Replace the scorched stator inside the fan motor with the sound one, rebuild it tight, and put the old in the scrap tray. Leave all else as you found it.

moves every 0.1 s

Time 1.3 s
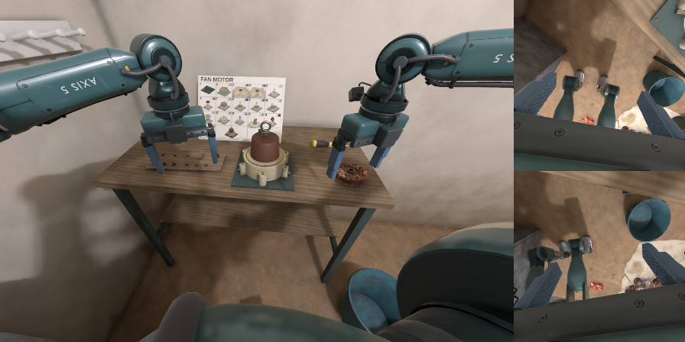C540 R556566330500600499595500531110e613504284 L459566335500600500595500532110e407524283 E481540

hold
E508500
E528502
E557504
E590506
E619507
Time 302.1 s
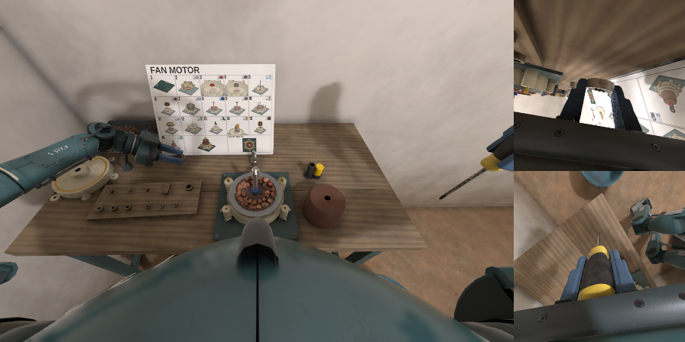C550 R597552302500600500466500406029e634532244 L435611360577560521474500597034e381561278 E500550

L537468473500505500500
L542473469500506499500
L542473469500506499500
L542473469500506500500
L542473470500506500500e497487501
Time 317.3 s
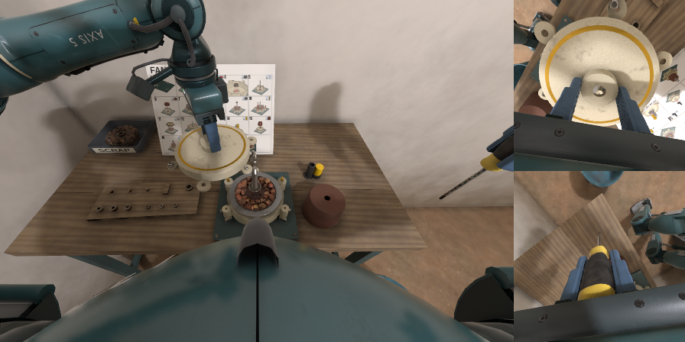C550 R597552302500600500466500406029e634532244 L477565326500600500455500589048e405524304 E500550

L549499491501495500500
L549501492501495500500
L545504493500496500500
L529516495
L512528498500499499500
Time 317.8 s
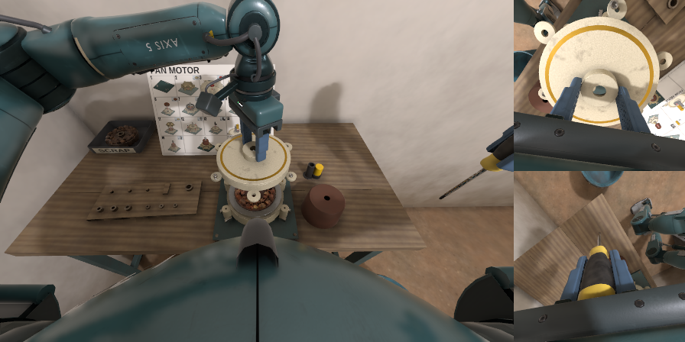C550 R597552302500600500466500406029e634532244 L497568323499600500449499586048e424523311 E500550

L501532499
L499528500
L500519500
L500512500
L499509500
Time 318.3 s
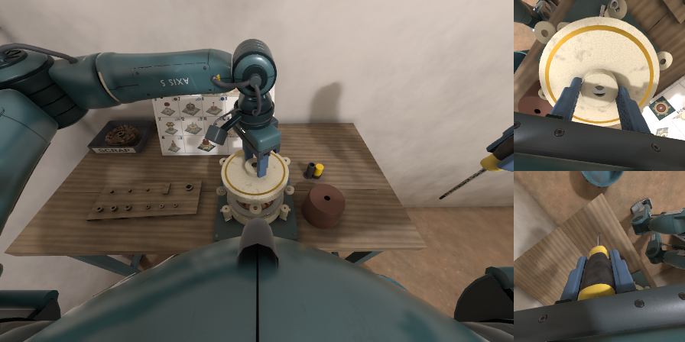C550 R597552302500600500466500406029e634532244 L498582323500600500448500586048e424530312 E500550

L499508500
hold
L500501499
hold
hold
hold
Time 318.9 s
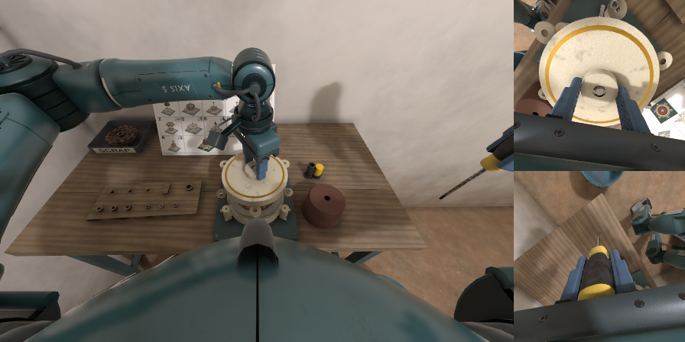C550 R597552302500600500466500406029e634532244 L498584323500600501449500586048e424531312 E500550

L500502500
L501506500
L501509500
L501508500
L500504500
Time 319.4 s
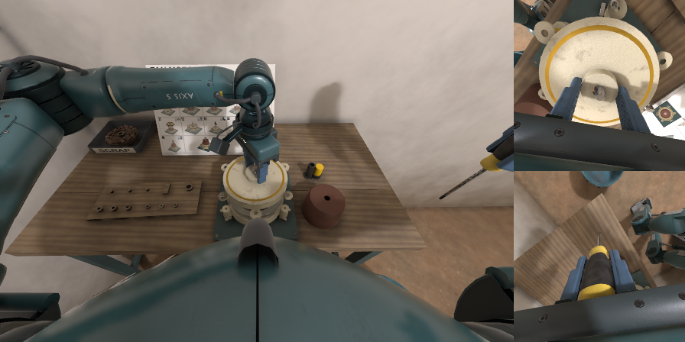C550 R597552302500600500466500406029e634532244 L498588323500600501449500586048e424533312 E500550

hold
hold
L500507500
L500515500
L500520499
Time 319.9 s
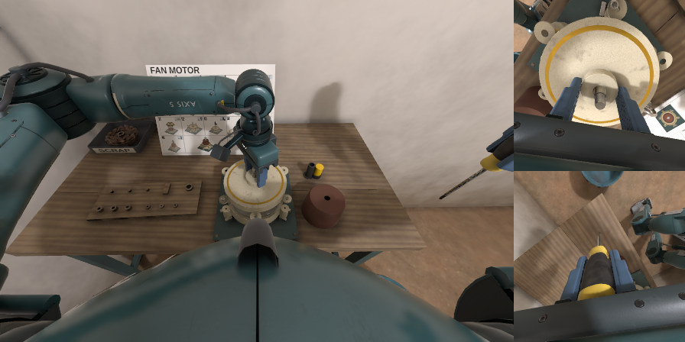C550 R597552302500600500466500406029e634532244 L498592323500600500449500586048e424535312 E500550

L500518500
L500514500
L500508500
L500505500
L500504500
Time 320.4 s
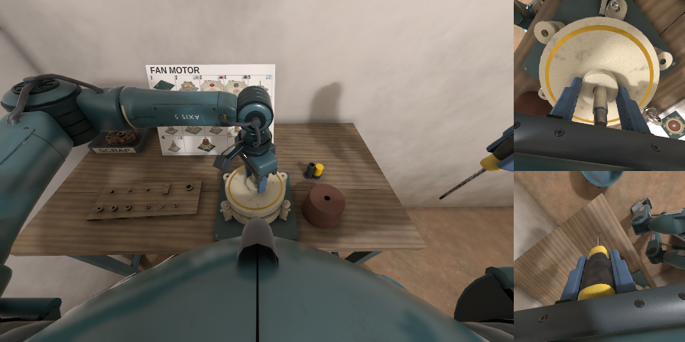C550 R597552302500600500466500406029e634532244 L498598323500600501449499586048e424539312 E500550

hold
hold
L500502499
L500500500
L500500501
L500500502
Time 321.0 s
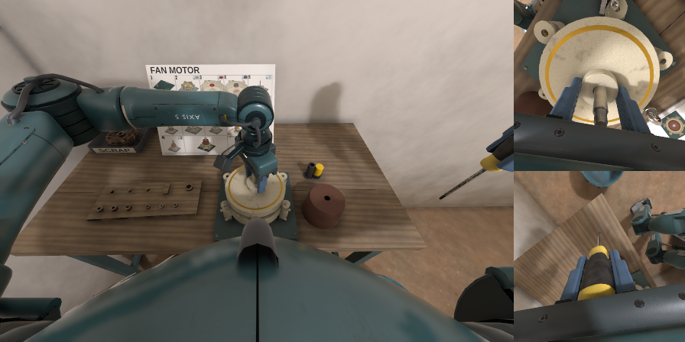C550 R597552302500600500466500406029e634532244 L498598323500600501449499586048e424539312 E500550

L500500501
L500500499
L500500497
L500500496
L499500497
